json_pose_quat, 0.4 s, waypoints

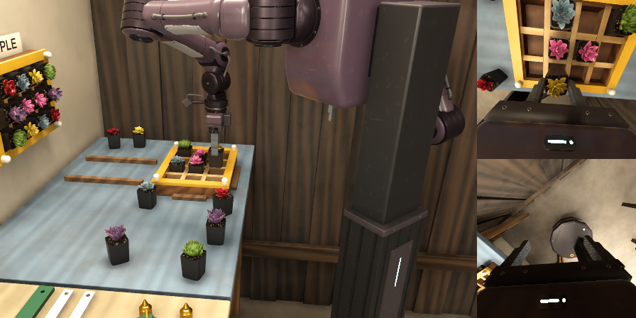R 276 -304 972, 0 0 -100, -93 -36 0, 110. L 422 121 916, 0 0 -100, 76 -65 0, 45. Base. Camera -611 787 1411, 74 -54 -40, -58 -81 2
{"right": {"position": [0.276, -0.304, 0.972], "rotation": [0.001, 0.825, -0.565, 0.002], "gripper": 0.110}, "left": {"position": [0.422, 0.121, 0.916], "rotation": [0.000, -0.908, -0.418, 0.000], "gripper": 0.045}, "base": [0.000, 0.000, 0.000]}

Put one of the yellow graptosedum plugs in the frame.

{"right": {"position": [0.277, -0.305, 0.972], "rotation": [0.000, 0.827, -0.563, 0.001]}, "left": {"position": [0.421, 0.121, 0.877], "gripper": 0.043}, "base": [0.001, 0.000, -0.001]}
